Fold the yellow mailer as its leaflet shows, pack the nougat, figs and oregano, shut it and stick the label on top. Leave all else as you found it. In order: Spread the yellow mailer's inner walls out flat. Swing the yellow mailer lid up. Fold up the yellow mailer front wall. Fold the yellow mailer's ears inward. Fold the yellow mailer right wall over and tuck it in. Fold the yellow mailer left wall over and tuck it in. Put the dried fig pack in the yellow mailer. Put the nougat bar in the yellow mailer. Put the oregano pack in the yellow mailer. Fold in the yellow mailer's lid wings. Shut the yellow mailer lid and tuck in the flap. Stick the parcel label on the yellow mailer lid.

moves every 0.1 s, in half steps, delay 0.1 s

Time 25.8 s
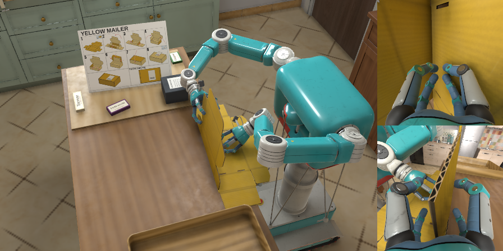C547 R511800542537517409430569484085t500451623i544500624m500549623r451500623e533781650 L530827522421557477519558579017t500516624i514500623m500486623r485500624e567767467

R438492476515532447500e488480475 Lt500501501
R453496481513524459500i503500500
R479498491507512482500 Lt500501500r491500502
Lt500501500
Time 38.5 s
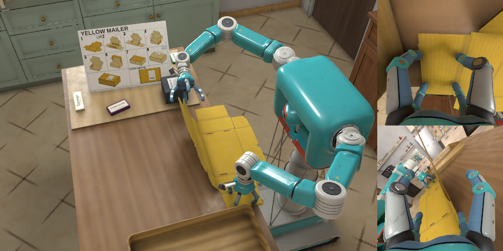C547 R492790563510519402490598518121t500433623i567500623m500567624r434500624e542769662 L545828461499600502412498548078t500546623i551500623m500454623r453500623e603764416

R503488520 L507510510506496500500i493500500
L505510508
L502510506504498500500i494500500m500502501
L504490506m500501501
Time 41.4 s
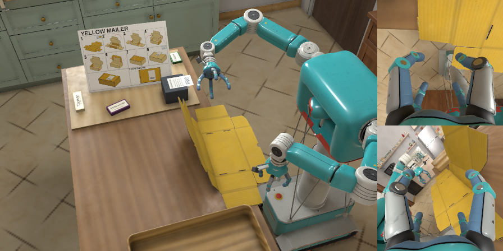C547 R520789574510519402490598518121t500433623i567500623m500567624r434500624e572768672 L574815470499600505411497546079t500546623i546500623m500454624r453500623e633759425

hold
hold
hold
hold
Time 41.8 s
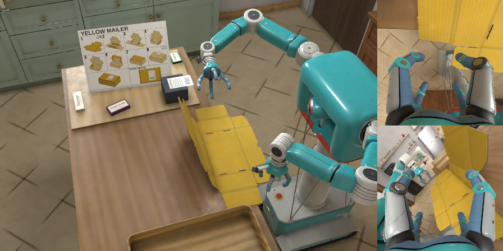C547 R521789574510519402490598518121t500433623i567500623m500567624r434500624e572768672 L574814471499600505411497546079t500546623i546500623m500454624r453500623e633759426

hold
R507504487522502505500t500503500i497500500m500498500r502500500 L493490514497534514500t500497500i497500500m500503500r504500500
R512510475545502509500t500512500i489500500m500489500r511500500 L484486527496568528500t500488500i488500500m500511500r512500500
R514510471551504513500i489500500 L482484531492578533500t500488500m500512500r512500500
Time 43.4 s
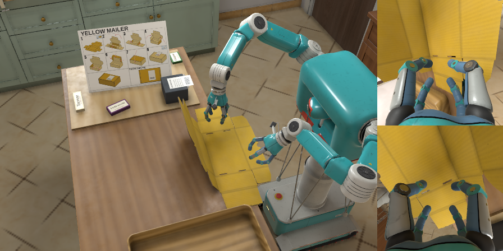C547 R522810542497599486436509576062t500460623i535500622m500535622r465500622e563744610 L560806498430572505554548569044t500529623i528500623m500471623r471500623e626759430

R486538435524448498500m500507501r493500501 L531514570499500514500
R489540449520458499500i503500500 L533516572501498512500
R496552470510478499500 L536520582501496514500e427512573
R499558490 L538526590501496514500
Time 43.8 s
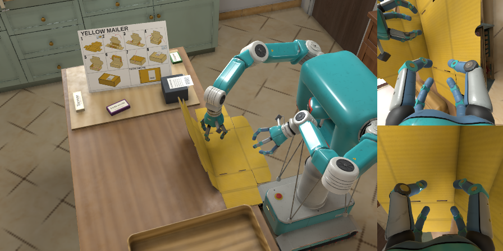C547 R521821531501600500416500554070t500459623i541500623m500541623r459500623e564759589 L567810514423564503548554569044t500529623i528500623m500471623r471500623e612762442

R500550502500500502500 L536540592
R500532502 L529552578
R502514500 L522556555
R500504502 L512556533
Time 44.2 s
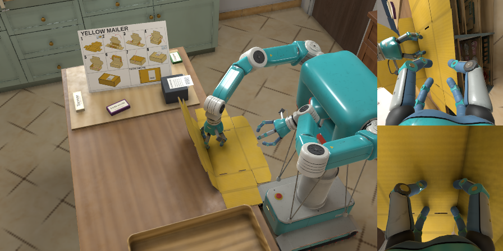C547 R520828531500600500416500554070t500459623i541500623m500542623r458500623e563763589 L573820530421561503546556569044t500529623i528500623m500471623r471500623e600768458

R496504500500498500500 L503558514
R494504498500496500500 L500552502
R492504499500494498500 L500528500
R490504499500494500500i502500501
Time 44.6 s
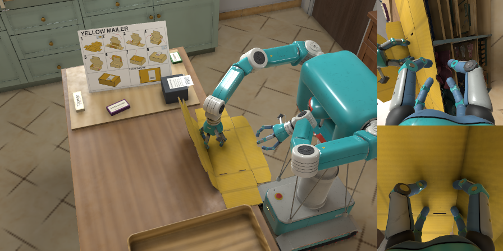C547 R520828531500600500415500552070t500458623i540500623m500541623r458500623e563763588 L573831533421562503546556569044t500529623i528500623m500471623r471500623e597777465

R490504501500494500500i503500501m500501500 L500498500
R492504501
hold
hold
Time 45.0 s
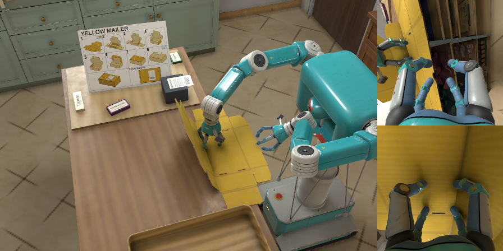C547 R518828530500600500413500549069t500458623i541500623m500540623r458500623e564766587 L573832533421562503546556569044t500529623i528500623m500471623r471500623e597778465

R500508500i503500501m500503500r501500500 L483498491500502500500
R500510500 L467498482500504500500
R500514500 L460498479500504500500
R500516500 L465498480500504500500
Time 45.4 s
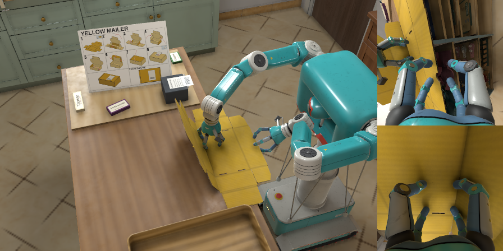C547 R518828530499600500413500549069t500458623i541500623m500540623r458500623e564766587 L568832530421561504547556568044t500529623i528500623m500471623r471500623e599777459

Rm500504501 L477498487
Ri504500501 L492496495
L498474500
Rm500505500 L498454504
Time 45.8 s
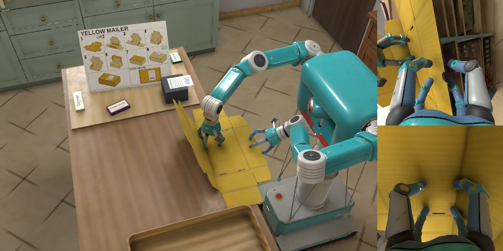C547 R518828530499600500413500549069t500458623i541500623m500540623r458500623e564766587 L565829529421561505548556568044t500529623i528500623m500471623r471500623e600775457

Rr502500500 L493454516
L486460529
Ri505500501 L478460532r504500499
R500518500m500505501 L474460524
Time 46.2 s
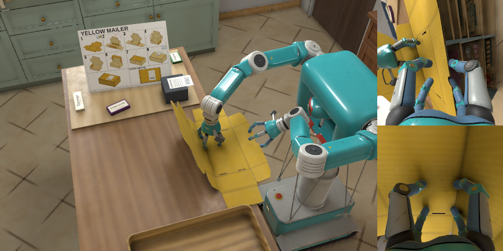C547 R518828530500600499413500549070t500458623i542500624m500541623r458500622e564766586 L562821533421562505548556568045t500529624i528500623m500471623r465500624e599769461

Ri504500500r502500501 L469456510t500499499r509500498
L462454499r512500497
Ri503500500 L451460491r514500497
L447470487r516500496e509482489
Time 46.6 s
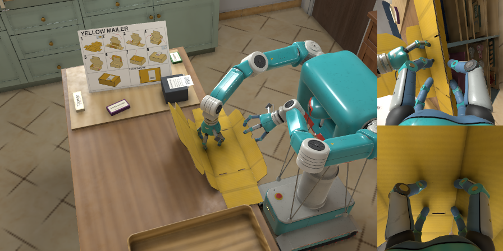C547 R518828530500600500413500549070t500458623i543500623m500542623r458500623e564767586 L555813534422562505548555568044t500528623i528500623m500471623r463500624e600765460

Rr502500501 L454482473r517500496
Ri502500500 L463492458r516500496
Rm500504500r502500501 L467500454
L463506458r505500499
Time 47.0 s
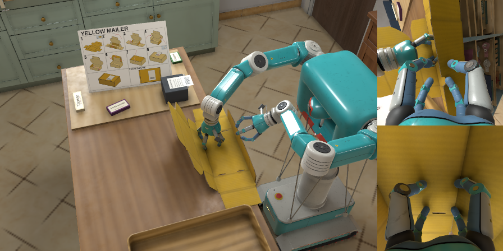C547 R518828530499600500413499549071t500458623i544500623m500542623r459500623e564766586 L547811527421561506548556568044t500528623i528500623m500471623r481500619e603763454

R500516502500498498500i500500501 L458520469r499500502
L454526477r493500504
Ri498500500r500500501 L469520486r487500506
Lr484500506
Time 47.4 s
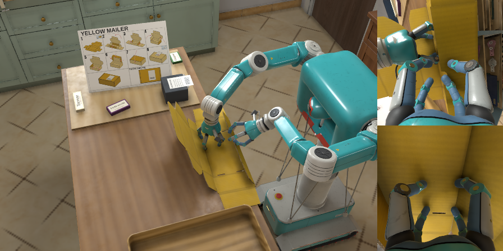C547 R518828530500600499413500549071t500459623i544500623m500543623r460500623e564766586 L540814523421561506548556568043t500528623i528500623m500471623r487500618e604766452

Ri497500500m500503500 Lr481500506
Rm500502500r499500501 Lr478500506
Ri496500500 Lr476500506
Ri496500500 Lr473500506
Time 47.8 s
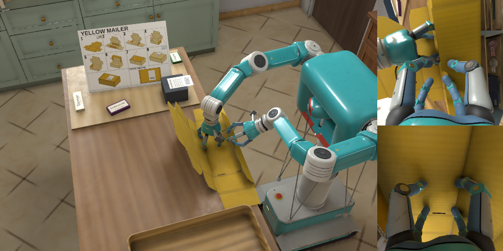C547 R518828530500600500413500549071t500459623i544500623m500543623r460500623e564766586 L539814523421561506548556568043t500528623i528500623m500471623r482500620e604766452

Ri495500501 Lr479500504
Rm500501501r498500501 Lr485500502
Ri494500501 Lr490500501
Lr492500501
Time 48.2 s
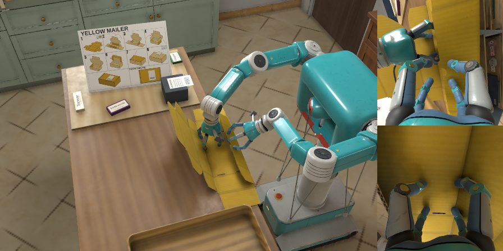C547 R518828530499600499413500549071t500458623i544500623m500543623r460500623e564766586 L540814523421561506548556568043t500528623i528500623m500471623r465500624e604767452

Ri494500500 Lr495500501
Ri493500500m500501500r497500501 Lr496500501
Lr498500501
Ri492500500 Lr499500501
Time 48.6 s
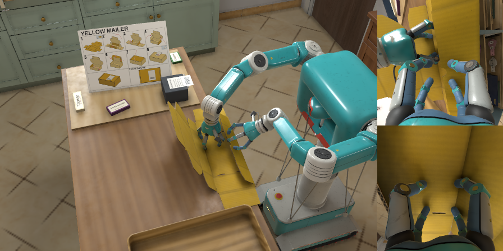C547 R518828530499600499413500549071t500458623i544500623m500542623r459500623e564766586 L540814523421561505548556568044t500528623i528500623m500471623r465500624e604767452

Rm500501500r497500501 Lr499500500
Ri492500500 Lr501500500
Rm500501500 Lr502500500
Ri492500500r497500501 Lr503500500
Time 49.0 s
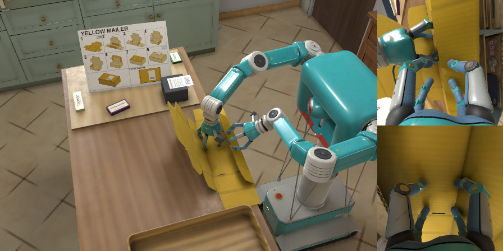C547 R518828530499600499413500549071t500458623i543500623m500542623r459500623e564766586 L540814522421561505548556568044t500528623i528500623m500471623r466500624e604767452

Ri491500500m500501500 L500500500r503500500
L524488502500504500500r504500500
Rm500501500 L551476507500506500500r504500500
Rm500501500 L565484512r503500500
